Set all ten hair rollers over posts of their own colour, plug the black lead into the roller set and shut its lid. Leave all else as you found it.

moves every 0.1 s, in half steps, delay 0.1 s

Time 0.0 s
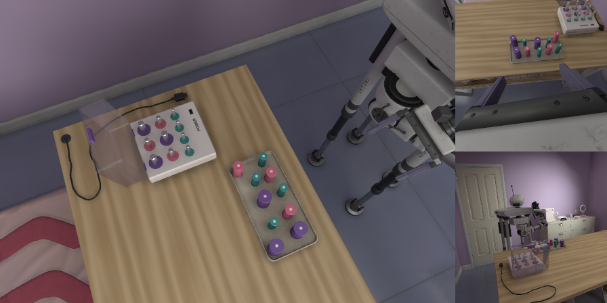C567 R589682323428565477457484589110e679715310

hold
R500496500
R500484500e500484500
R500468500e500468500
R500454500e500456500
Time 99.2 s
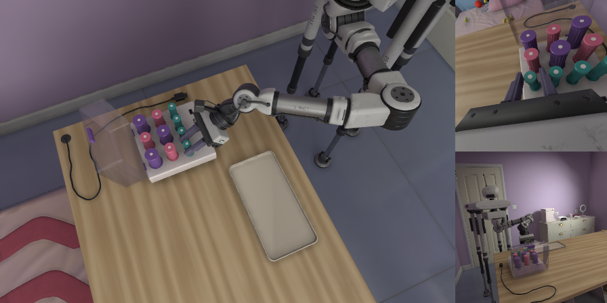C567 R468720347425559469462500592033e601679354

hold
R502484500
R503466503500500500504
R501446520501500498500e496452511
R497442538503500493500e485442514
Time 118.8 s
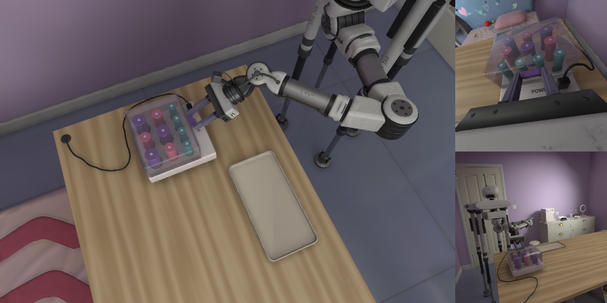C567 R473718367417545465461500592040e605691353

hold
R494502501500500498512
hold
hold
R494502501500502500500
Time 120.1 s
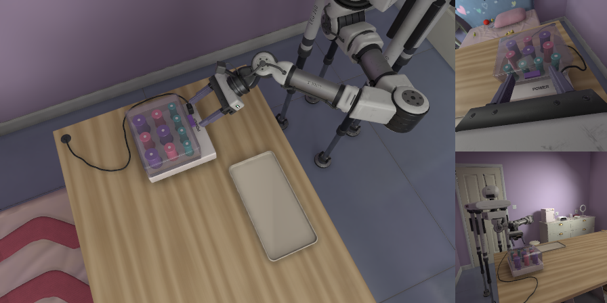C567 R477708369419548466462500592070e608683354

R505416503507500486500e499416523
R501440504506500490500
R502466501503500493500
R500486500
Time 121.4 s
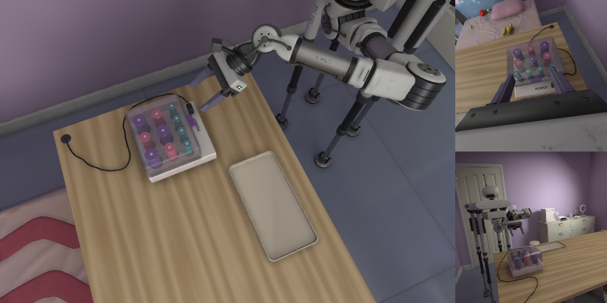C567 R479691369424557469462500592070e608665359

hold
hold
hold
hold
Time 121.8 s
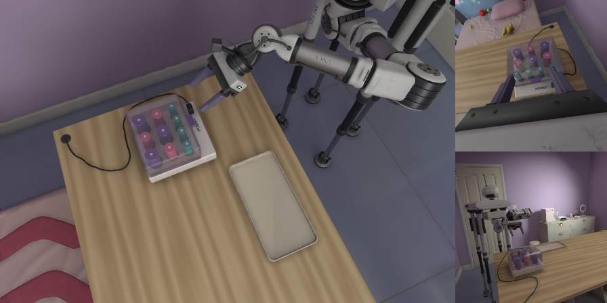C567 R479691369424557469462500592070e608665359

done
